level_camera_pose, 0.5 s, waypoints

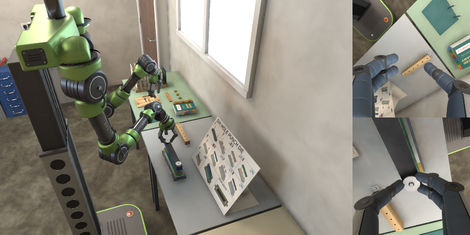R -74 1006 1206, -1 100 0, -100 -1 -6, 19, tips 0 -20 144, 12 16 146, -12 17 146. L -144 812 1422, -1 100 0, 46 0 89, 44, tips 0 31 145, 12 -30 147, -12 -30 146. Base. Camera 1935, -1 57 82, 100 2 0
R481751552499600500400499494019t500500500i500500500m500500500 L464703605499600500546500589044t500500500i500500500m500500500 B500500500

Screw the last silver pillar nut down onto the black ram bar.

R481751552499600500400499508005t500526488i500480491m500480491 Lt500501500
